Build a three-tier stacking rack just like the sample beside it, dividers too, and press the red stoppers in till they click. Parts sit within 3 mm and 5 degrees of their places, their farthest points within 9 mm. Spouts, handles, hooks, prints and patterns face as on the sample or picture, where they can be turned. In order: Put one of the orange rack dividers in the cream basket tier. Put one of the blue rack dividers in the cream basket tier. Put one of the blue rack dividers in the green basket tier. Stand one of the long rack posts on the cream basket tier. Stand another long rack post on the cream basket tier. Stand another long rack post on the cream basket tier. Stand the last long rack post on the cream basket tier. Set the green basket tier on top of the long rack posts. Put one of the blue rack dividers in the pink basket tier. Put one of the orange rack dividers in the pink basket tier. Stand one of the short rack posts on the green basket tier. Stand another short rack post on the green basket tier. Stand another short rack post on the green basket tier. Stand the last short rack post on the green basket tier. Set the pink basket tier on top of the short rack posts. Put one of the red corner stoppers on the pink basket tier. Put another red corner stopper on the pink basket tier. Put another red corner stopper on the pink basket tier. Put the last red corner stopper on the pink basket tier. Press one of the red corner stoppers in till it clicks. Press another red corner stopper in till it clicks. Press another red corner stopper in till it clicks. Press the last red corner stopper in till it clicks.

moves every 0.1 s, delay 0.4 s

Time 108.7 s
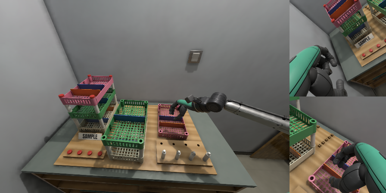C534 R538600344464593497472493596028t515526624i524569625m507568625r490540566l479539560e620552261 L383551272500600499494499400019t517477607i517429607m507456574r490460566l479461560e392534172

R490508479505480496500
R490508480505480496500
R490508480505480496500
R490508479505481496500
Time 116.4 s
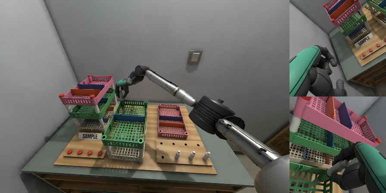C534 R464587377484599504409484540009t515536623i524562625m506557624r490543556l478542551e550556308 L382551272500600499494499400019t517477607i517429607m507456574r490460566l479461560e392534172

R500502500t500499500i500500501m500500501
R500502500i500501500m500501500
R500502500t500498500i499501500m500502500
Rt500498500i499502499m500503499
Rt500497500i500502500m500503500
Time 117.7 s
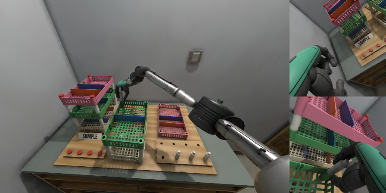C534 R464586376486599503409486540026t515527624i524569625m506568625r490540559l478541553e550555307 L383551272500600499494499400019t517477607i517429607m507456574r490460566l479461560e392534172

R516456485500497499500r500500502
R529473474500496499500r500500502l501500502e538497500
R540496466500496499500r500500502
R544512463499496499500r500500502
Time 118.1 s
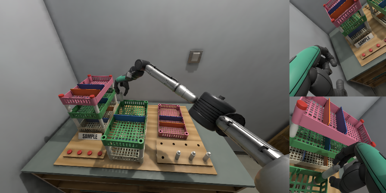C534 R465571376486599503409486538027t515526624i524568625m506568625r490540563l478539558e549549308 L383551272500600499494499400019t517477607i517429607m507456574r490460566l479461560e392534172

R545522462499496499500
R543524463499496499500
R542525463499496498500
R542524462499496498500
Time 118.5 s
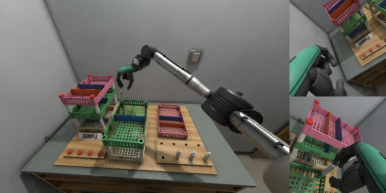C534 R476566366487599503407487534028t515526624i524568625m506569625r490540565l479539560e568552306 L383552272500600499494499400019t517477607i517429607m507456574r490460566l479461560e393534172

R543523462499496499500
R543524462499496499500
R543525463499496499500
R542527463499496499500e543496458
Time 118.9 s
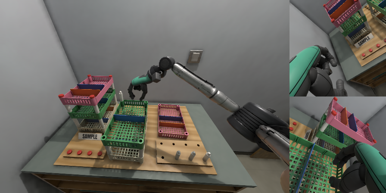C534 R493575351488599502405488529028t515526624i524568625m506569625r490540566l479539560e588560297 L382552272500600499494499400019t517477607i517429607m507456574r490460566l479461560e392534172

R540531464499496498500e541490456
R539533466499496498500
R537536468499496499500
R536538469499497499500
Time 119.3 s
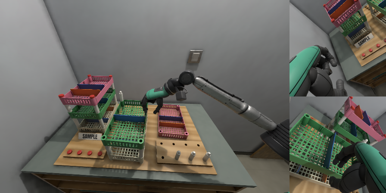C534 R510584336489599502404489524028t515526624i524568625m506569625r490540566l479539560e606561281 L382551272500600499494499400019t517477607i517429607m507456574r490460566l479461560e392534172

R535539469499497499500
R533538471500497499500
R527531477500497499500
R519523483
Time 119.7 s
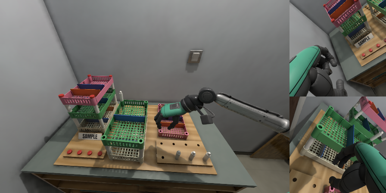C534 R528599321491600501402491519028t515526624i524568625m506569625r490540566l479539560e619555263 L382551272500600499494499400019t517477607i517429607m507456574r490460566l479461560e392534172

R511512491
hold
R500500500500499500500
hold
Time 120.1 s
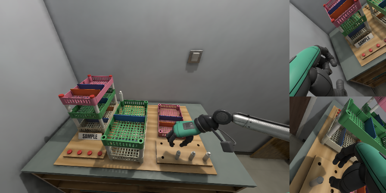C534 R539612311492600501402492515028t515526624i524568625m506569625r490540566l479539560e624545252 L382551272500600499494499400019t517477607i517429607m507456574r490460566l479461560e392534172

hold
hold
R500508501
R500517501
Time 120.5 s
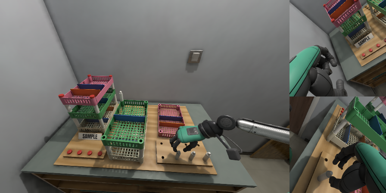C534 R540613310492600501401492514028t515526624i524568625m506569625r490540566l479539560e624544251 L383551272500600499494499400019t517477607i517429607m507456574r490460566l479461560e392534172

R500526500
R500528500
R501527500500500499500
R500522500
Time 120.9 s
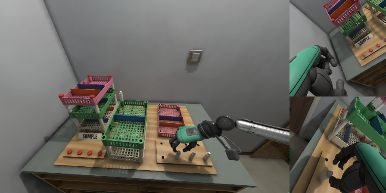C534 R540618310492600501401492515028t515526624i524568625m506569625r490540566l479539560e624546252 L383551272500600499494499400019t517477607i517429607m507456574r490460566l479461560e392534172

R500513500
hold
hold
Rt500502500i500497500m501498500
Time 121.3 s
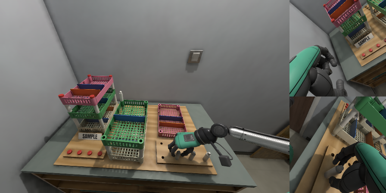C534 R540627310493600500401493514028t515526624i524568625m506569625r490540566l479539560e623551253 L382551272500600499494499400019t517477607i517429607m507456574r490460566l479461560e392534172

Rt500508500i500492500m501493500
Rt500506500i500494500m500494500
Rt501507498i499497499m500497499r500500499l500500499
Rt500500501i500498500m500499500r500500501
Rt500498501i500499500m500496501
